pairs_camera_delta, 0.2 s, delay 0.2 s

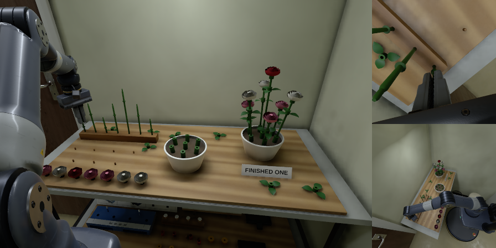R -436 -16 856, 4 88 48, -61 40 -69, 5. Base. Camera 477, -4 -88 -48

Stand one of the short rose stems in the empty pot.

position x=+0 y=-10 z=-5 grip=-5 | base forward=+0 left=+0 turn_left=+0.0
